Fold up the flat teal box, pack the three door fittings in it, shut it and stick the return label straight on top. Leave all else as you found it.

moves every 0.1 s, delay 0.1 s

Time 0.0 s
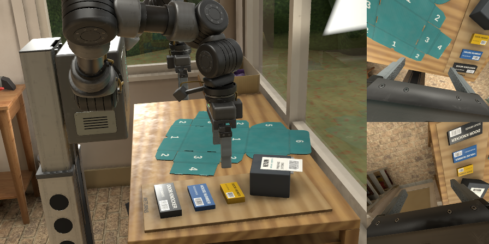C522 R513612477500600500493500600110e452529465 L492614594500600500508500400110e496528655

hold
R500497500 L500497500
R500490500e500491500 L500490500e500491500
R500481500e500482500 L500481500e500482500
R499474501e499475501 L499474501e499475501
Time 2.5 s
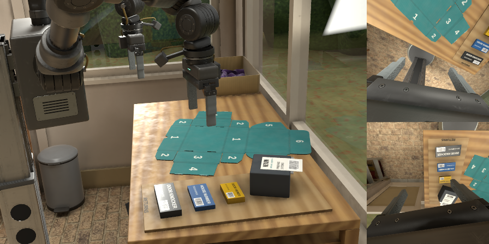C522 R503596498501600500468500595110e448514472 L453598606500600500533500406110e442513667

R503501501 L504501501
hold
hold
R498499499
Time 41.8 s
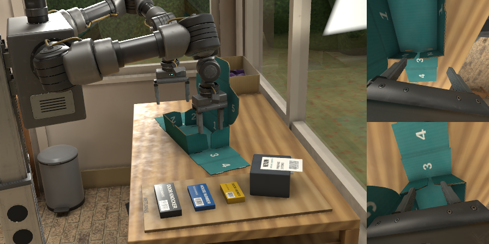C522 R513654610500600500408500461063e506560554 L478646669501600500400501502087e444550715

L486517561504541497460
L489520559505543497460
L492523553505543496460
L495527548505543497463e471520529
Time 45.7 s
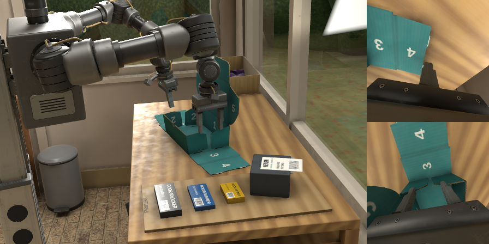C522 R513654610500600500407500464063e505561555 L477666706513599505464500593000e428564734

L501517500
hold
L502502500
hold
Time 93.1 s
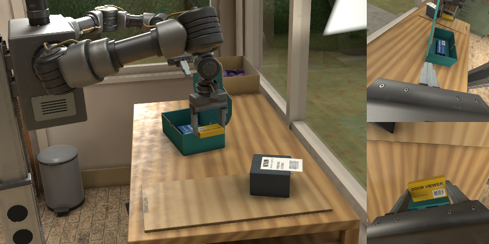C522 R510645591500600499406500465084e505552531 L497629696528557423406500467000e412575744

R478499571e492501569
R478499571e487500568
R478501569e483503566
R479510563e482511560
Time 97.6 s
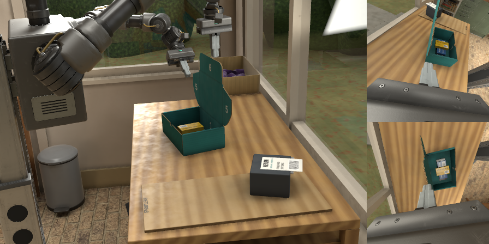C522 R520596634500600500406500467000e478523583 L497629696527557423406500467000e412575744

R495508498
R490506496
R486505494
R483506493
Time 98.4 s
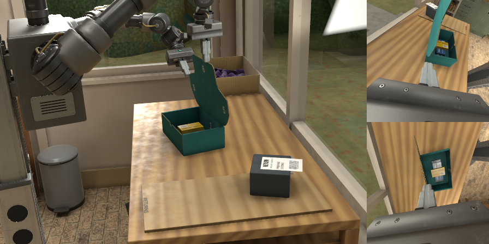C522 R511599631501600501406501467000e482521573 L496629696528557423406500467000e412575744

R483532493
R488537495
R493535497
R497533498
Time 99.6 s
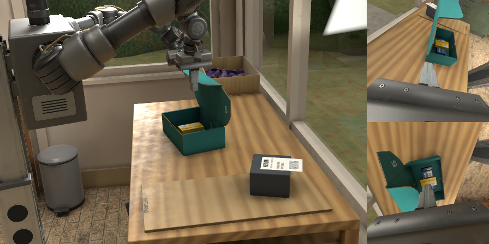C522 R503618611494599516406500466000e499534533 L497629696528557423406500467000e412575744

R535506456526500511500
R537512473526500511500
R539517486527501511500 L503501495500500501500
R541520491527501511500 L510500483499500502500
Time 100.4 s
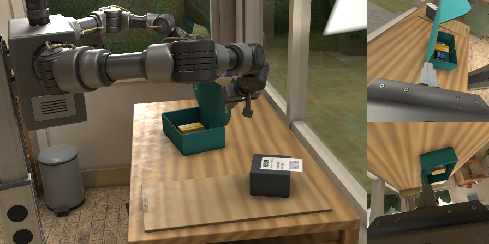C522 R530627594473564572406497466000e501565500 L501629689526558423406497467000e417576742

R502500506 L498500503
hold
hold
hold
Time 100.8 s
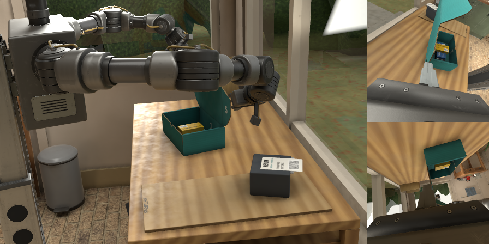C522 R534629597471557577406498466000e502570503 L500629690526557422406497466000e417576742

hold
R500500502 L500501502
R500500501 L500501502
hold
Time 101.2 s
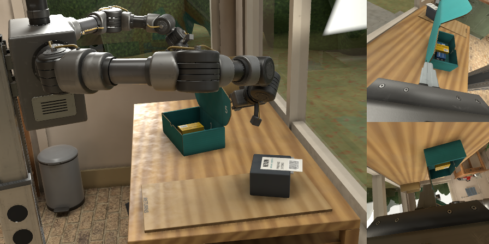C522 R534629597471557577406498466000e502570503 L501629690526558422406497466000e417576742

hold
hold
hold
R495500503501501498500 L500499495501500497500
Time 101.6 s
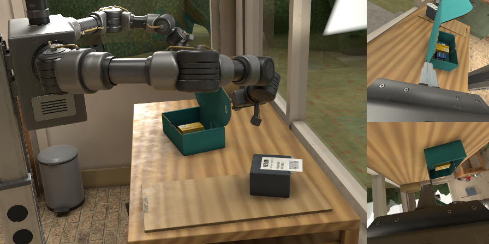C522 R534629597471557577406498466000e502570503 L501629690526558422406497466000e417576742

R490500506501501496500 L500499489501501495500
R488499506501501496500 L499499486501501496500
R489499505 L497499488
R491500503 L495500491
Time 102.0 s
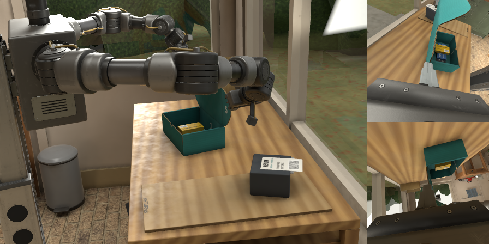C522 R531629599474558578406502467000e501571500 L501629686528557423405502467000e416577742

R491500502 L494501492
R488500501e498498493 L491501492
R483500500e496499492 L487500489
R478500502e497499489 L484500485
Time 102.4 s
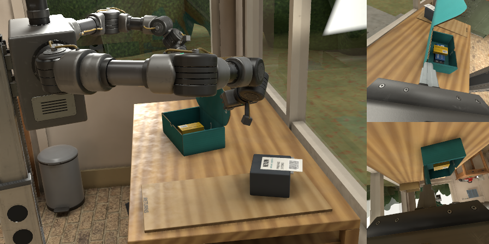C522 R528629599475558578405502468000e500571498 L499629684528557423406502467000e414578743

R475500504 L483500481
R472500509 L484500476
R471501513 L485501472
R473502518 L490502469
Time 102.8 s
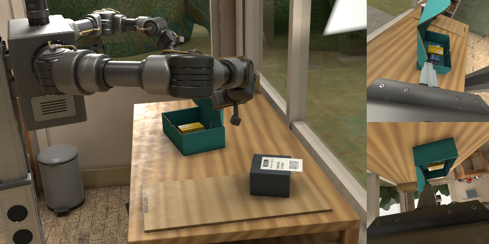C522 R519629600475558578405502468000e499571495 L492629678528557423406502467000e410579746

R478502518 L495502472500500500500
R495501505 L499502492
R512501488 L502501516e495495502
R524500478 L506500532e495491503
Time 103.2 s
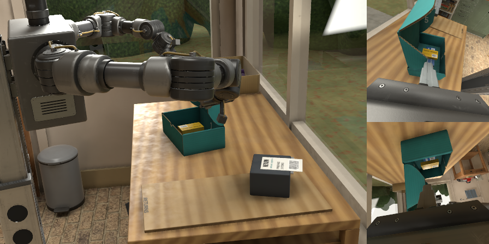C522 R512629604475558578405502467000e498572494 L489629670528557423406502467000e409581746

R527500480501500500540 L509499533500500500540
R526499490500500500540 L514499524500500500540
R524500500500500500540 L518500514500500500540
R521499507500500500540 L521500508500500500540
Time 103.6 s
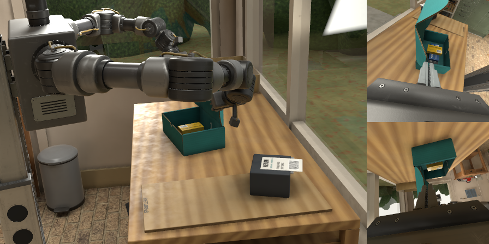C522 R522629598474557578405502467018e499572495 L493629681528557423406502467018e411578745

R521500508500500500535 L521500507500500500535
R520499507e506495519 L520499507
R519499506 L518499506
R512499504 L512499505
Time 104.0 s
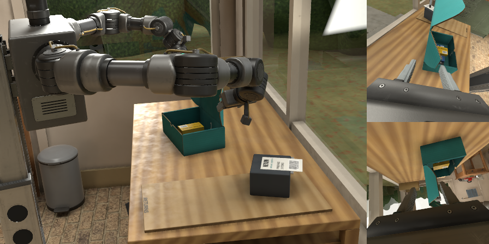C522 R530629601474557578406502467060e502570502 L501629684528557423406502467060e417577742

hold
hold
hold
hold
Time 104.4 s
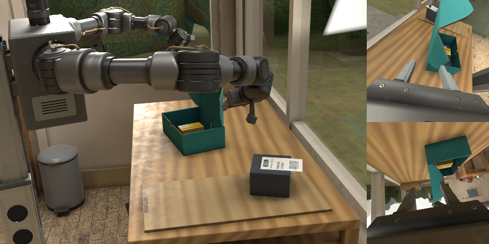C522 R532629601474557578406502467060e502570503 L503629685528557423406502467060e419577741

R500500500
hold
hold
hold
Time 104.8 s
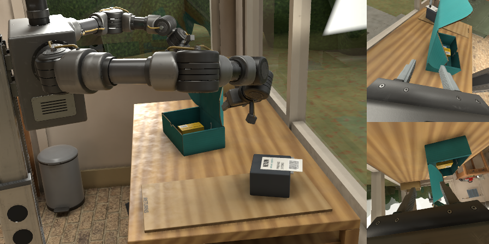C522 R532629601474557578405502467060e502570503 L503629685528557423406502467060e418577741

R496500509499500501500 L501500490500500501500
R492500517499500502500 L503500481499500502500
R486500521 L501500475499500502500
R483500519500500501500 L498500476
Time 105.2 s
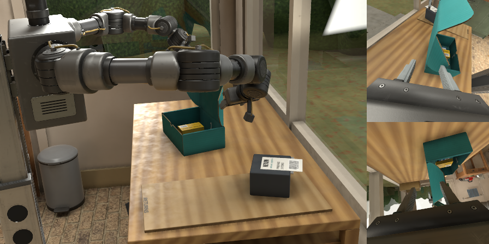C522 R530629606473558577405500467060e503571506 L504629679527557422406500467060e420578740

R482499519 L498499475
R483499520 L500499474
R487499522 L505500474
R491500523500500500480 L507500476500500500480
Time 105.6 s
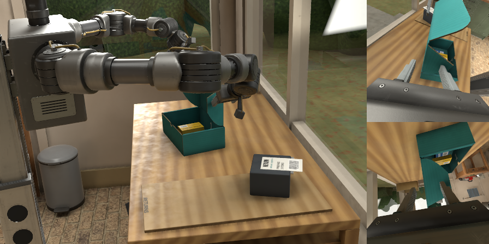C522 R524629613473558577406500467060e504572507 L504629671527557423406500467060e421579739

R491501517501500498500 L504501482501500498500
R490502509502500496476 L497502487502500496480
R488502503502500495500 L492502490502500494500
R487502501503500493500 L491502490502500493500
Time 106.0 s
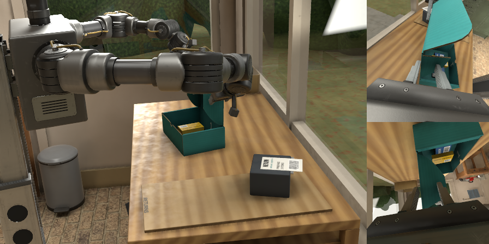C522 R520630619475558578406504467036e504573509 L504630664529558424406504467036e423581738

R487504499504500489500e496501487 L490504491503500489500
R487506497505500486500 L489506493505500485500
R486508496506500484500 L487507495506500483500e480507511
R486508496506500483500 L486508496506500483500e478507511
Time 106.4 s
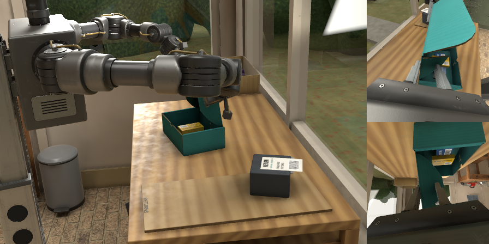C522 R515631618485556581408522468036e502575504 L500631661539556427408523468036e417584741

R486508496506500482500 L486508496506500482500
R487509496506500482500 L488509496506500482500
R488510496507500482500 L488510496506500482500
R489510496507500483500 L488510496506499483500
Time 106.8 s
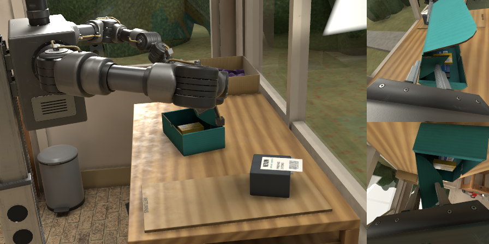C522 R510634616498551586416546470036e500580497 L495635659552551431416547471036e409589745

R489511496506500483500 L489510496506499483500
R490512497506500483500 L490511496506500483500
R491512497506500482500e493520492 L491512496506500482500
R491513498507500482500 L492513496506500482500
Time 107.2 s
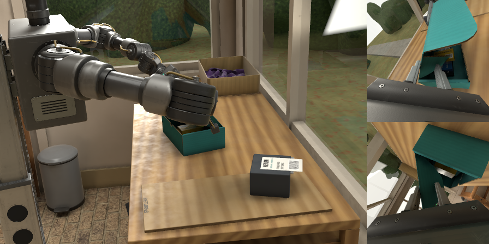C522 R506639615509543590430567475036e497587493 L491639658563543435430567476036e402596746

R492514498507500482500 L492514496506500482500
R493513498507500484500 L493513497506500484500
R495509499504500489500 L495509498504500489500
hold
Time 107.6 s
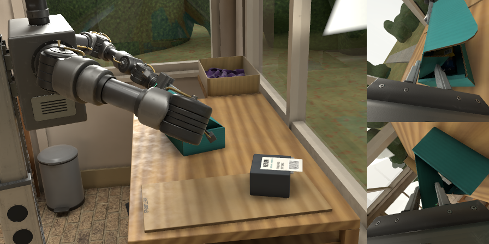C522 R504643614516534593444581480036e494595491 L488643657571534438444581481036e398603746

hold
hold
L493499511
L486497523499499501500
L481489533499497507500
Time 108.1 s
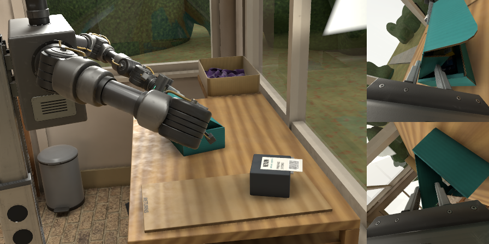C522 R503643614517533593446582481036e493597490 L487643659571533438446582481036e393603747

L482481532498495515540e478463515
L489477519499491522540
L495479505500487528540
L499481496501485530529
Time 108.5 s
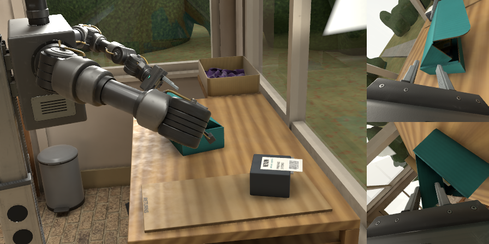C522 R503643614517533593446582481036e493597490 L481637669568547444432569474059e390589751

L500481495502484531500
L499481494502484530500
L499481490504485529500e560442475
L503485474511488526500
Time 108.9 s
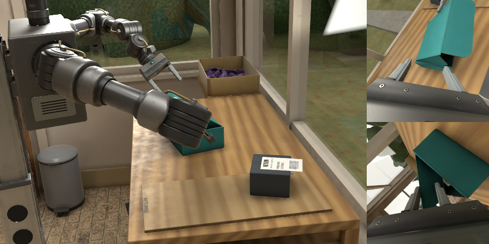C522 R503643614517533593446582481036e493597490 L480630667555572457417539460080e409571746

L507490456519493522500
L510495442525498517500
L511496436527500515500e585437384
L510501436527501514500e564436370
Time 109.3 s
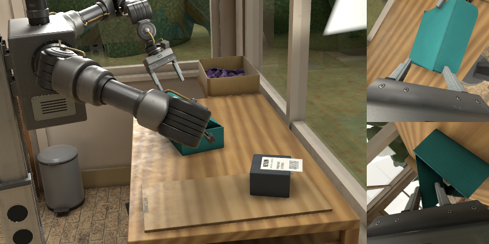C522 R503643614517533593446582481036e493597490 L482626653537590477413526459080e436554725

R500500499 L509506444524501512500e540448374
L506515465515500508500e520473414
R500500498 L503519486507500503500e510496459
R501499490 L501515500e505505490
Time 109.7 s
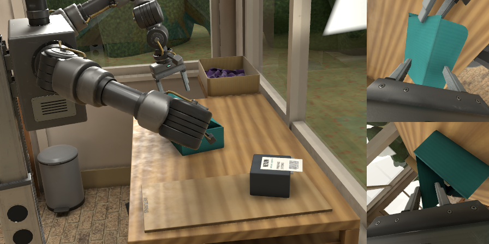C522 R504643613517533593446582481036e493597490 L486630631521597508408522467080e455535678

R504497479499500501500 L500507503e502504500
R509491466496501504500
R515487460492502507464
R522490472485504507500 L499500498
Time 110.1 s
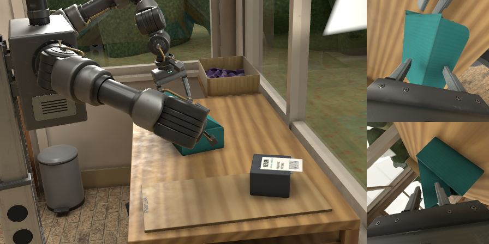C522 R505642606517535592444580479036e490593484 L486633632521597508408523467080e455536678

R527497488478506507500e514460513
R530501500474507506500e525456531
R531501501472507506500
R530502502472505504500
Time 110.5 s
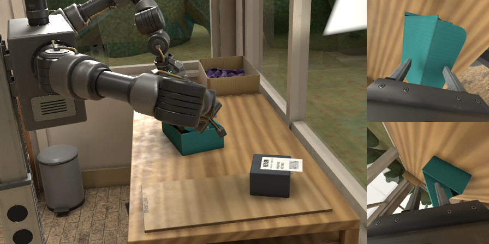C522 R516640599519562576434566463036e495575489 L486633632521597508408523467081e455536678

R527501504473500502500
R522503512474490499500
R517505521476480496500
R513506526478473495500
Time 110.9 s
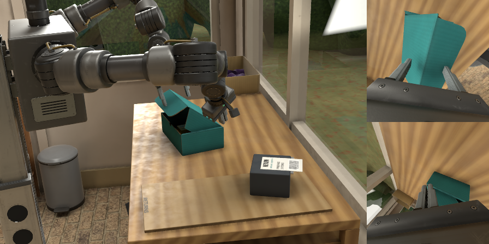C522 R526641601514584552436548440000e504561511 L486632632521597508408523468080e455536678

R512507527479471495500e508476573
R512506527480471494500
R512506527480471494500
R506510532481470495500
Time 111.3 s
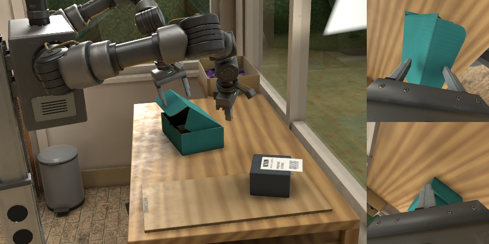C522 R530644610505594533464532412000e506555533 L486633632521597508408523467080e455536678

R498515540482468496500
R487522549484467497500
R479528553487468498500
R477539544490474499500e475539569
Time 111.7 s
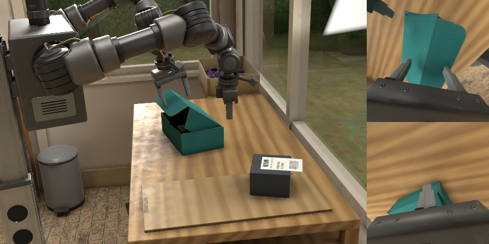C522 R530649625501599510506510401000e501555567 L486633632521597508408523467080e455536678

R480547530493481499500e479552549
R488537515496490500500
hold
hold
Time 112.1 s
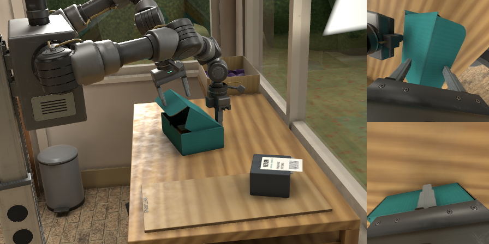C522 R522665638500600499533500406000e493571588 L486633632521597508408523467081e455536678

R499499499
hold
hold
R497500500 L504504504500500500493
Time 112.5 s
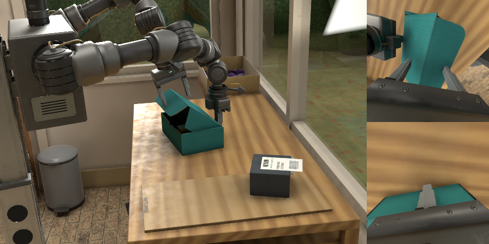C522 R522665638500600500533500406000e492571589 L486632632521597508408523467080e455536678

R494500500 L507508507500501500488
R492500500 L509512508
R493500500 L509514506500500500494
L508517505500500501500
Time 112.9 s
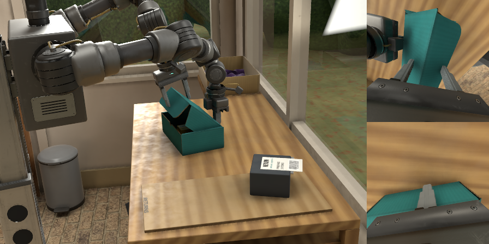C522 R520665638500600500533500406000e493570588 L487635633521597507408522468069e456538679

R497500500 L507519503
L504519502501500497500
L501518501503500492500
L497518500505500487500
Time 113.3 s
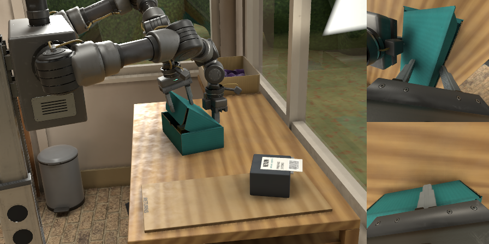C522 R520665638500600500533500406000e493570587 L490642635522597508408524468063e458544679

L496517499505500486500
L497511499503500490500
hold
hold
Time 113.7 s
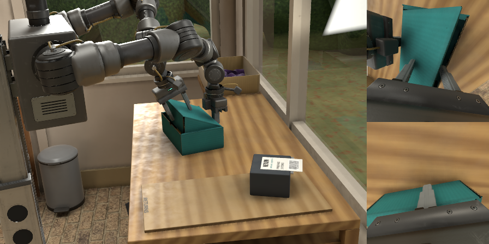C522 R519665638500600500533500406000e493570587 L489647634536592513413539470063e460547674

R499501501
hold
hold
L497501499498500506518e499498504
L493501498496500513521
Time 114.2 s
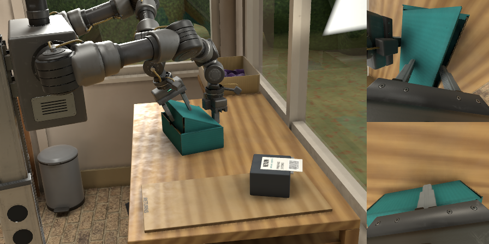C522 R519665638500600500533500406000e493570587 L489647634535593512412537470065e460547674

R499500500 L490504496494500516500
L490507496494500516500
L492511497496500511500
L493514498498500507500
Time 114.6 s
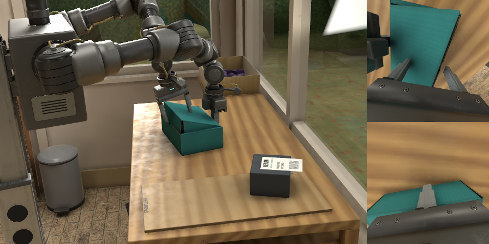C522 R519665638500600500533500406000e493570587 L485649633516599506407517468085e460549679

L495514498
L496512499499500502500
L497510499
L498508500
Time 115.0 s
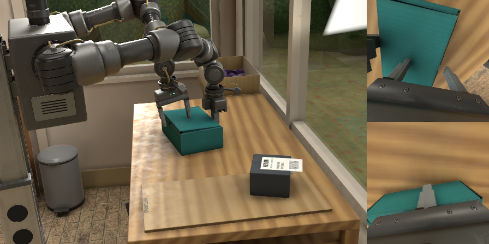C522 R519665638500600500533500406000e493570587 L484654633514599505407514467085e461553679

L499505500
hold
hold
R506473500502501500500 L499496500
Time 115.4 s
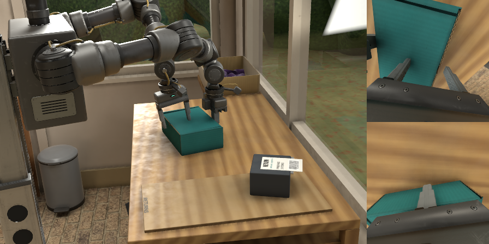C522 R519665638500600500533500406000e493570587 L484655633514599505406514468085e461554679

R513448498504503500500 L499491500
R516437486511509499500 L500486499
R512447472518514498524 L499485498
R511454462524517498500 L501483498500500499500
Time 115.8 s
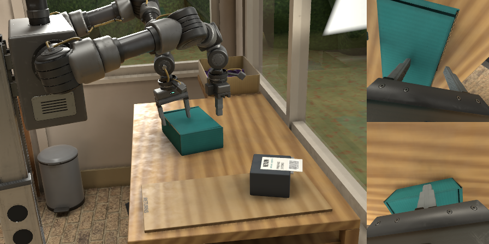C522 R524645634502599512523511403000e500557570 L484651633513599504406514467084e460551680

R510457459526518498500 L502482497500500498500e495484500
R509458459527519498500 L502479497499500497500
R508458461526519498500 L501476498498500496460
R509458461526519498500 L501473497498500495460
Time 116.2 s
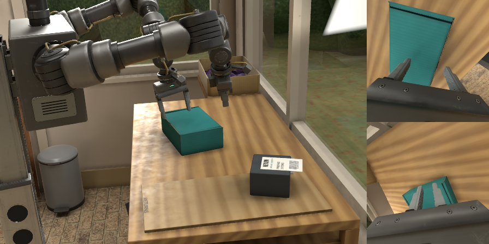C522 R528631620511591540504540409024e506555538 L485644632516599503407516467084e459546680

R510458460526519498500e484511410 L502471496498500495460
R511458457526519498500e477512415 L503471495498500494500
R512459456526518498500e471514421 L504471495498501494460
R515463451526516498500 L503471496498501494460
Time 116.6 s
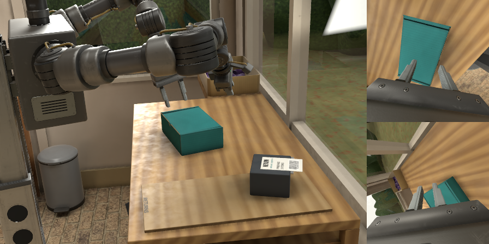C522 R532614604528572564484569429024e501558503 L486633630523597501408522467049e455539682

R518469447525513497500 L503471496497500495460
R523483440522508497500 L503471496497500495464
R528496436519502497500 L503471495497500494500
R531509436515496496500 L503472495498500494500e488480503
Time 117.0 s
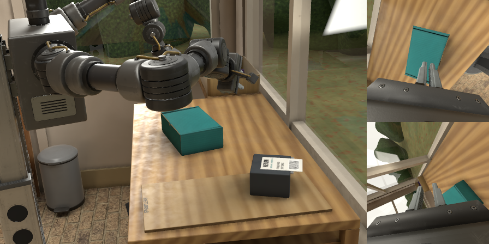C522 R539604582541548578478588457024e485568475 L487622629530595497410528467000e452532684

R532516437512493496500 L504472495498500494500e488481502
R532520438511492495500 L504471496498501494500e487481503
R531519439510492495500 L503473497498501495500
R531519438510493495500 L501481498498500497500
